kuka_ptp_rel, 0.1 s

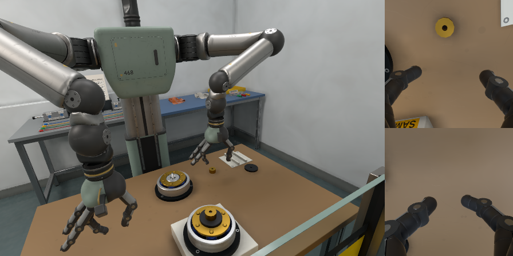R joints 102 27 -126 91 -58 10 -118, 562 -185 116, 0 0 -100, 4 -100 0, 29, tips 0 -24 145, 23 100 131, 0 23 146, -23 102 129. L joints 93 46 -121 129 -66 -17 65, 364 211 87, 1 -1 -100, 23 97 0, 71, tips 0 48 145, 23 -102 129, 0 -41 147, -23 -102 130. Torso joints 852. Base. Camera 981 -124 494, -87 33 -36, 38 92 -6

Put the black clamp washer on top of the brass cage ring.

R: PTP_REL {A1 -0.03, A2 -0.01, A3 -0.01, A4 -0.05, A5 0.01, A6 0.01, A7 -0.03}
R: GRIP(29.3)
L: PTP_REL {A1 -0.23, A2 5.13, A3 -0.72, A4 -1.47, A5 0.92, A6 0.00, A7 -4.30}
L: GRIP(67.3)
L: SET_thumb({thumb_x 0.0, thumb_y 5.4, thumb_z -0.8})
L: SET_index({index_x 0.0, index_y -4.0, index_z -4.0})
L: SET_middle({middle_x 0.0, middle_y -13.9, middle_z 1.1})
L: SET_ring({ring_x 0.0, ring_y -3.0, ring_z -3.0})
